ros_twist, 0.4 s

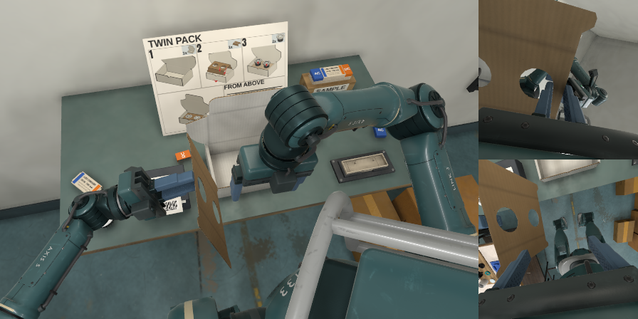R 287 54 385, 0 7 -100, -1 -100 -7, 98. L 351 179 339, -2 -97 26, 22 25 94, 19. Base. Camera 67 185 930, 46 -16 -87, -24 -97 5

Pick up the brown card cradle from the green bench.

right_twist: {linear: {x: 0.089, y: -0.075, z: -0.152}, angular: {x: 1.20, y: 0.13, z: -0.15}}
right_gripper: {position: 0.062}
left_twist: {linear: {x: 0.000, y: 0.000, z: 0.000}, angular: {x: 0.00, y: 0.00, z: 0.00}}
left_gripper: {position: 0.000}
cmd_vel: {linear: {x: -0.001, y: 0.000}, angular: {z: 0.000}}
